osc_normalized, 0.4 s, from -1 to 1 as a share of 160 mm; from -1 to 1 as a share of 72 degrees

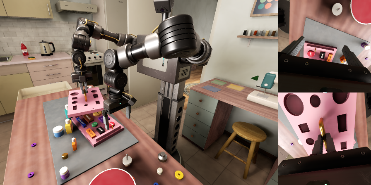R 540 -193 1061, 0 -1 -100, -95 30 0, 11. L 520 145 1022, 0 0 -100, 100 4 0, 110. Base. Camera 788 588 1413, -60 -67 -43, -75 66 2

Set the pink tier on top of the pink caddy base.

[-0.045, 0.427, -0.168, 0.002, 0.002, 0.207, 1.00, 0.000, 0.000, 0.000, 0.000, 0.000, 0.000, -1.00, 0.000, 0.000, 0.000]
